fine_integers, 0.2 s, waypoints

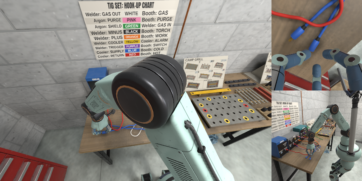R 329 368 71, -1 6 -100, -100 -8 1, 27, tips 0 -21 147, 19 11 147, -19 11 147. Base. Head -8 46. Camera 52 199 685, 69 -10 -72, -14 -99 0
32914,36765,7055,-22793,21076,813,2689,0,-2133,14665,1853,1059,14680,-1874,1086,14663,0,0,0,-1376,8032

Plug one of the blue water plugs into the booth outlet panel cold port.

32917,36758,6271,-22733,21065,831,2668,0,-2133,14648,1870,1045,14682,-1866,1077,14667,-4,1,0,-1371,8032
